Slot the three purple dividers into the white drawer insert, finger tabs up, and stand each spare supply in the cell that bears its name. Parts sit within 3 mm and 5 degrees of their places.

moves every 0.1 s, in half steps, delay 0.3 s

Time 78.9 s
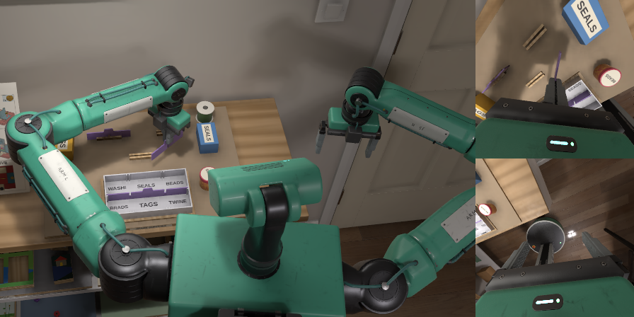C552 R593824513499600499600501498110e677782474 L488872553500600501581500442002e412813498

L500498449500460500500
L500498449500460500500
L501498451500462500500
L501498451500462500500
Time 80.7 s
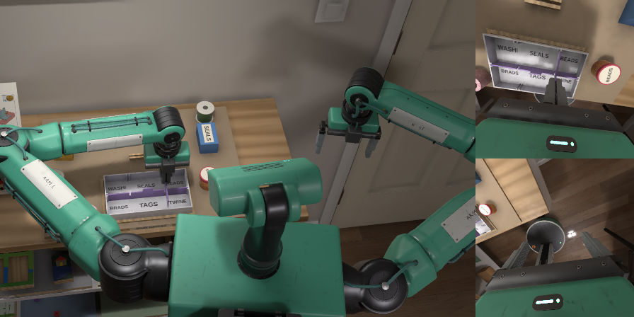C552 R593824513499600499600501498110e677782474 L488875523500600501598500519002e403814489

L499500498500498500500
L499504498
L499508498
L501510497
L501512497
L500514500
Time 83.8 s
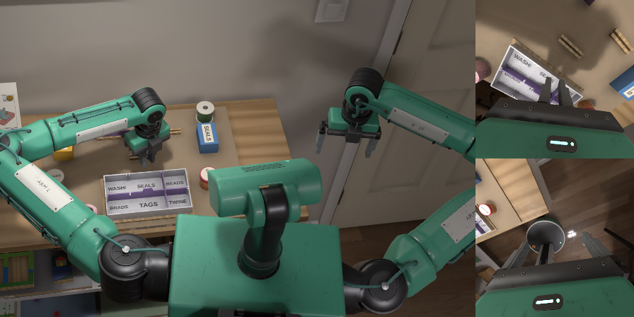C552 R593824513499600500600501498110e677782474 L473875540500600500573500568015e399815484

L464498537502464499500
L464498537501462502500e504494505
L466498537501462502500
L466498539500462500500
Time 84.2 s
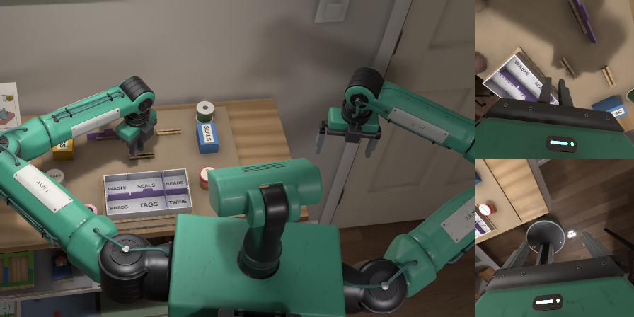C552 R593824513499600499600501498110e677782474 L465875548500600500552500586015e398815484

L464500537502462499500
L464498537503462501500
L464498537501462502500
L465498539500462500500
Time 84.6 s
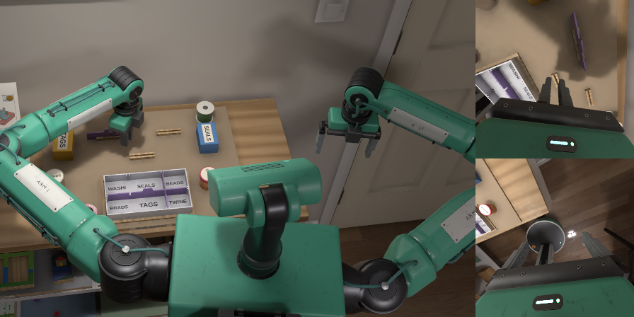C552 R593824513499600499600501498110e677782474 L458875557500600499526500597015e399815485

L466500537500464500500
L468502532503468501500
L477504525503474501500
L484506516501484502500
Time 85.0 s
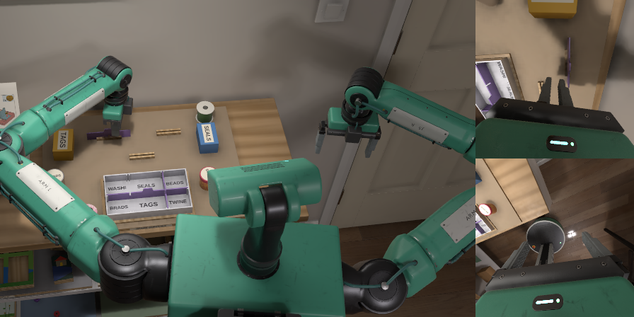C552 R593824513499600499600501498110e677782474 L450875565500600500497500600015e401815487

L494506506500492500500e506496506
L498506501
L499504498
hold
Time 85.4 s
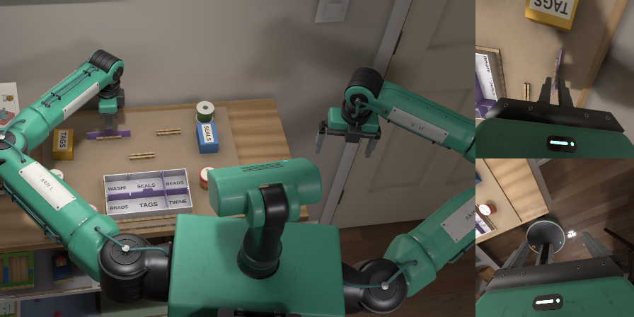C552 R593824513499600499600501498110e677782474 L445877570500600500481500598015e402816488

hold
hold
L499510498
L500522500
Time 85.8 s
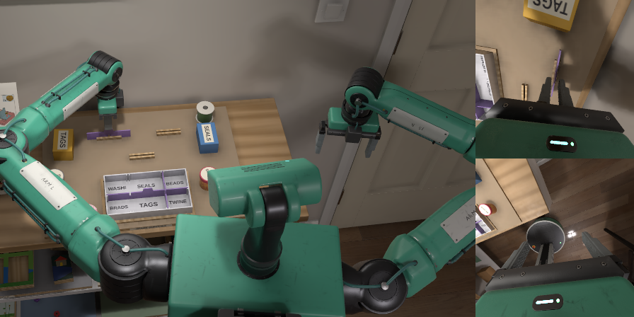C552 R593824513499600499600501498110e677783474 L445878570500600500481500598015e402816488

L500528500
L500524500
L499516498
L501508497
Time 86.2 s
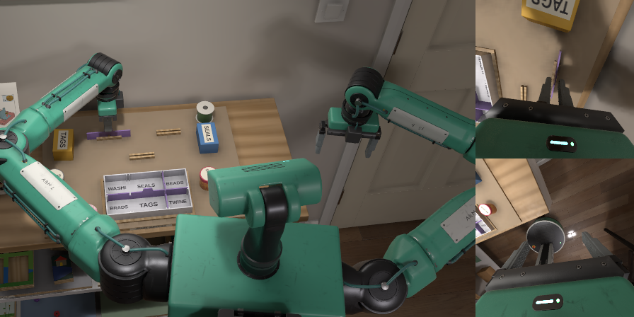C552 R593824513499600499600501498110e677783474 L445881571500600500481500598015e402817488

L501504497
L501500497
hold
hold
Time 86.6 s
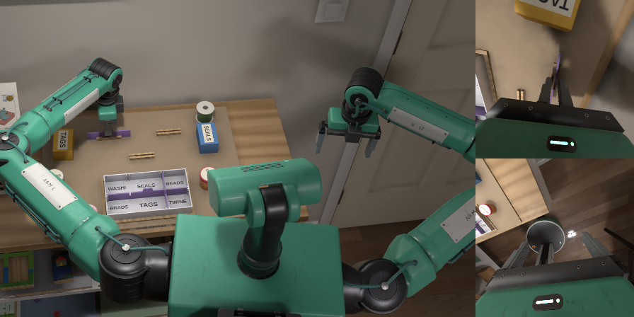C552 R593824513499600499600501498110e677783474 L445885571500600500481500598015e403819488

L501498497500500500485
hold
hold
hold
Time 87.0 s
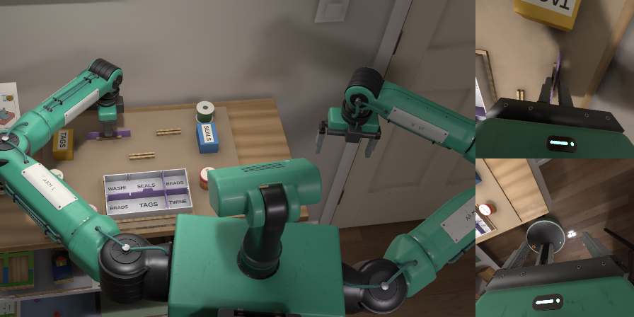C552 R593824513499600499600501498110e677783474 L445885571500600500481500598003e403819488

L499482498
L499454498
L504438488500508500500
L512442473500522500500
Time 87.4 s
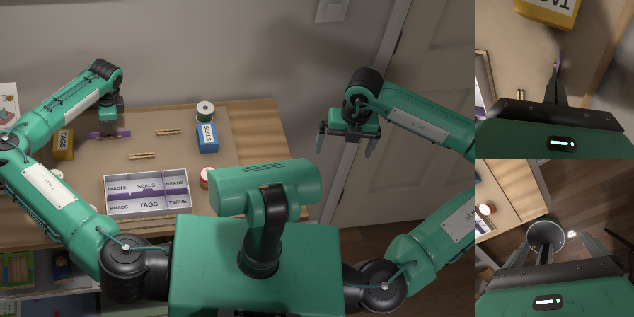C552 R593824513499600499600501498110e677783474 L445884571500600500481500598002e402818488

L514460460500532500500
L517478454500538500500e484488482
L518492454500540500500e486490484
L518496454500538500500
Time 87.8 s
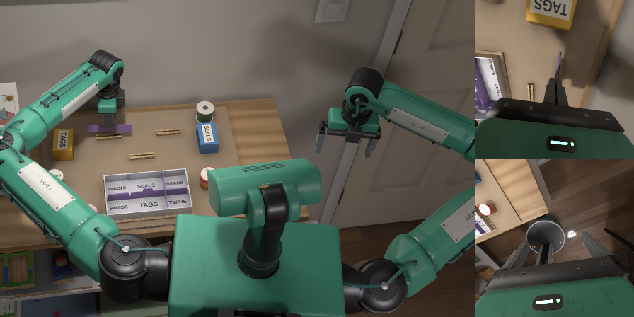C552 R593824513499600499600501498110e677783474 L447873566500600500494500600002e400815485

L518498454498538501500
L516498453498538501500
L518498454499538498500
L518498454499538498500
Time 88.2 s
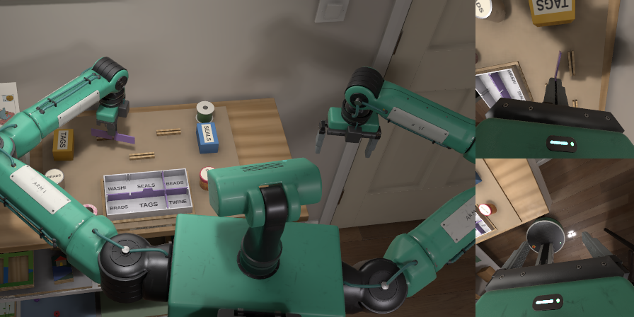C552 R593824513499600499600501498110e677782474 L451872557499600500523500597002e396813481

L518498454500540500500
L518498454500540500500
L518498454498538501500
L518498452497538499500
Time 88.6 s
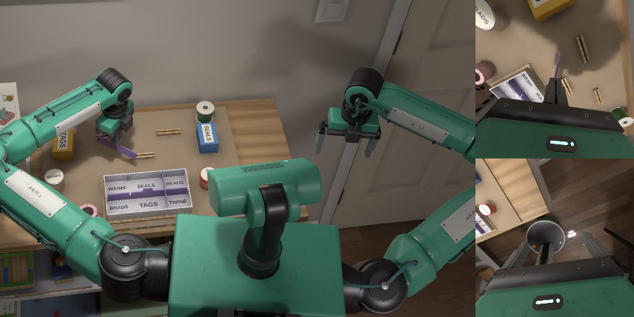C552 R593824513499600499600501498110e677782474 L454872547500600501550500587002e393814477

L518498452499538498500
L518498454500538500500e492492490
L518498454500538500500
L518498454500538500500
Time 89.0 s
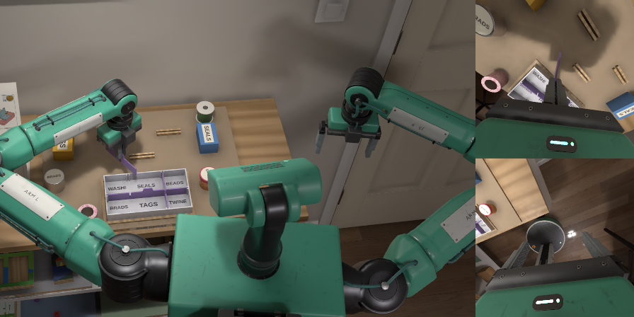C552 R593824513499600499600501498110e677782474 L458872537500600500573500569002e391814473

L517500454500540500500
L517500454498540501500
L517500454497536499500
L518502458499534498500
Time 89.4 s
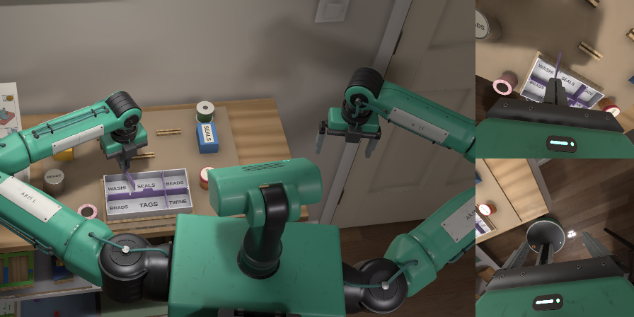C552 R593824513499600499600501498110e677782474 L462872528500600501589500545002e389813470

L513508468500526500500
L506514481500514500500
L503512491500506500500
hold
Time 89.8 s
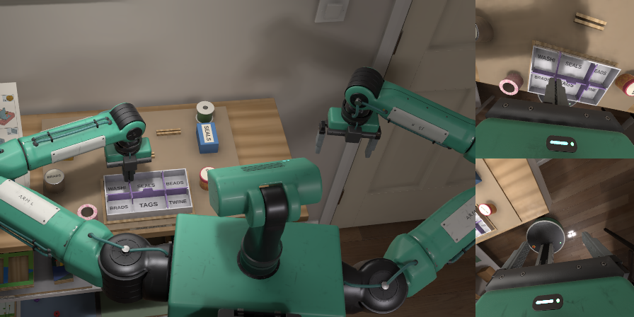C552 R593824513499600499600501498110e677782474 L465873520500600500598500522002e388814469

L501500497
hold
hold
hold
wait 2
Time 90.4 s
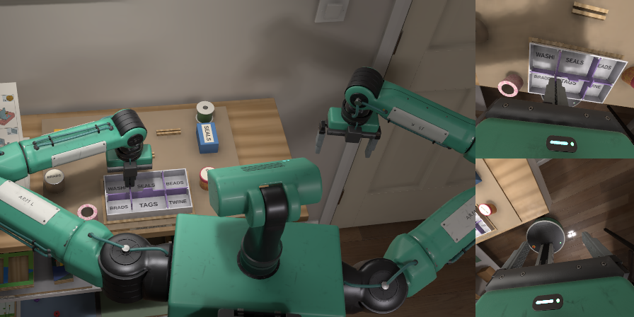C552 R593824513499600499600501498110e677782474 L466875519500600500598500520002e388815468

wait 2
L501500497
L501502497
L501506497
L502508499
L501512497
L499516498
L499524498
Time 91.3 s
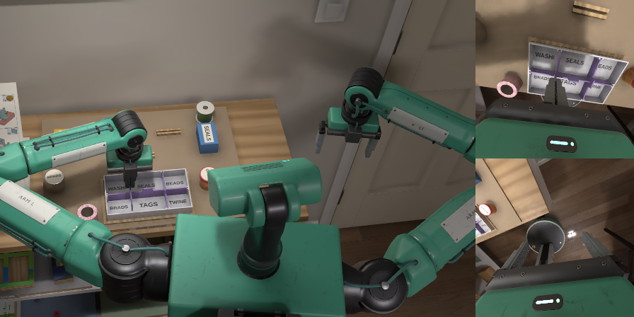C552 R593824513499600499600501498110e677782474 L466877519500600500598500520002e388815469

L501528497
L501522497
L499514498
L499506498
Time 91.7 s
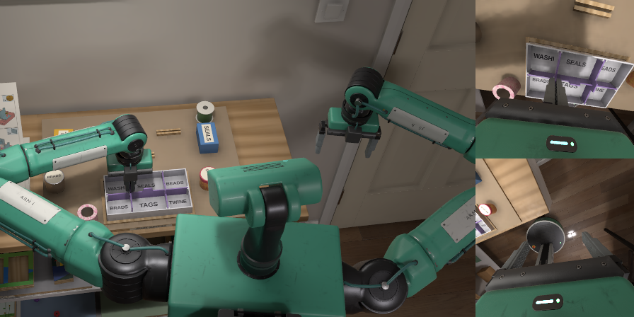C552 R593824513499600499600501498110e677782474 L466882519500600500598500520002e388817469

hold
hold
L501498497500500500532
hold
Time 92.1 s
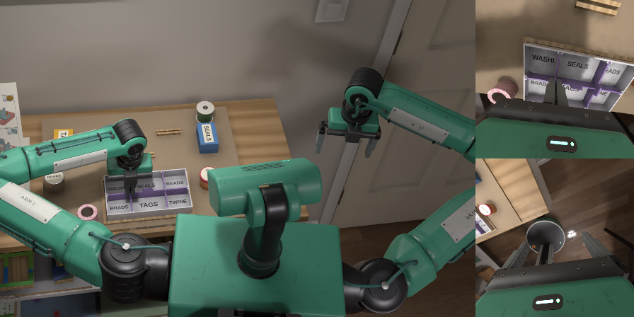C552 R593824513499600499600501498110e677782474 L466884519500600500598500520002e388818469

hold
hold
L499494498
L499470498
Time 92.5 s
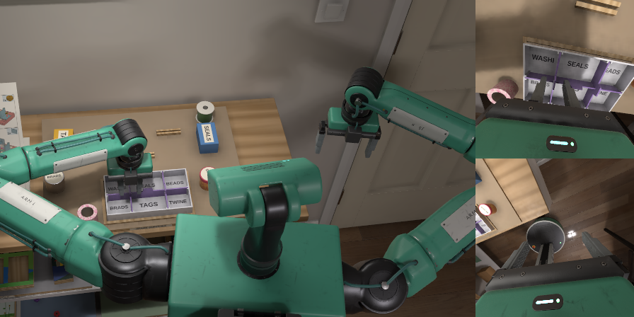C552 R593824513499600499600501498110e677782474 L466884519500600500598500520034e388818469

L498446501500498500500e501476502
L487440511500488500500
L473448520500476500500
L463466527500466500500
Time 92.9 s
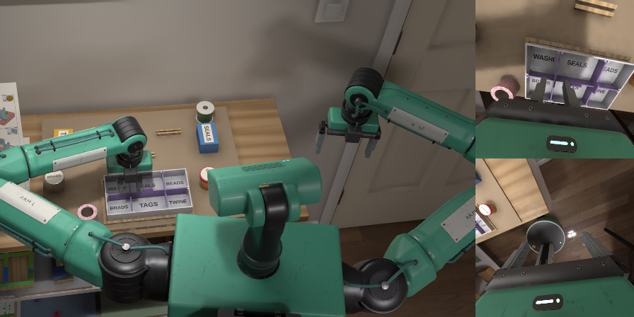C552 R593824513499600499600501498110e677782474 L465878519500600500598500520034e388815469

L458484531500464500500
L458494531500464500500
L458498531501462502500
L458498531501462502500
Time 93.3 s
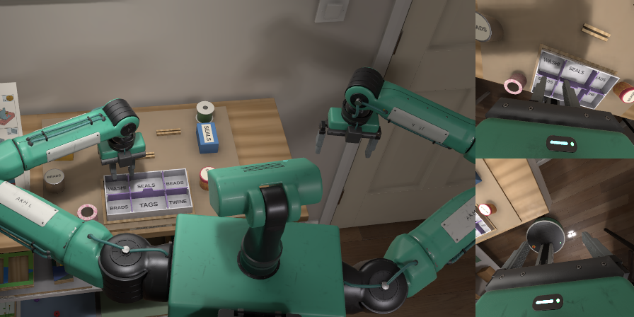C552 R593824513499600499600501498110e677782474 L458871525500600500591500541034e386813466

L458500531501464502500
L458500531500464500500
L458498531502462499500
L459498530503462501500
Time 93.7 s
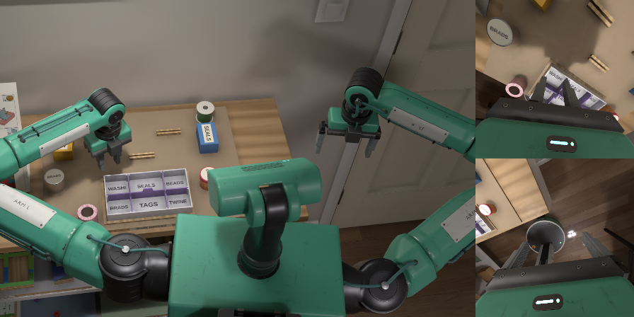C552 R593824513499600499600501498110e677782474 L449871532500600500577500564034e385813464

L459498530501464502500e502494506
L459498530500464500500
L458498533500462500500
L458500531501462502500
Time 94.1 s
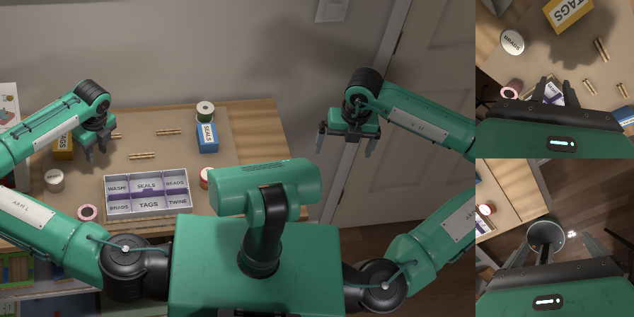C552 R593824513499600499600501498110e677782474 L440871539500600500556500583034e385813463

L458498531501464502500
L458498531503464501500
L459498530503464501500
L459498530500464500500
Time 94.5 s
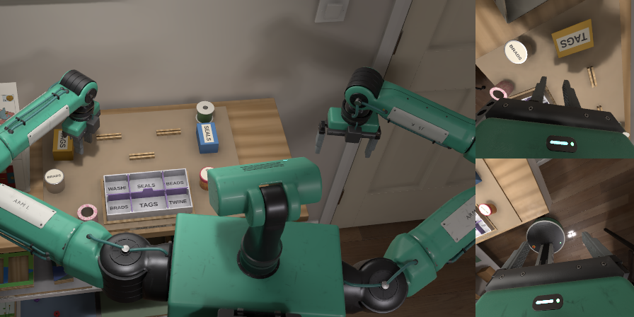C552 R593824513499600499600501498110e677782474 L431871546500600500532500595034e386813464

L459498530500464500500
L463500529501466502500
L468502523501470502500
L478504516501480502500e506496513
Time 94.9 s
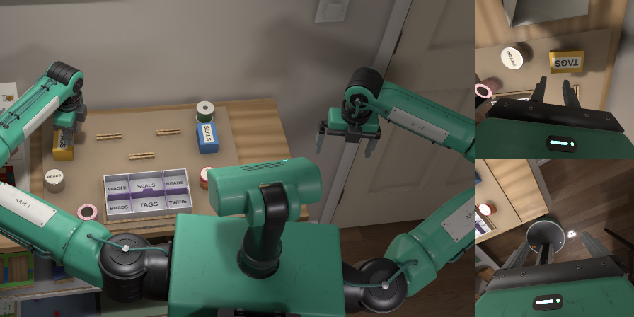C552 R593824513499600499600501498110e677782474 L421871553500600500505500600034e387814466

L488506508502490499500
L497506503502496499500
L499506498
hold
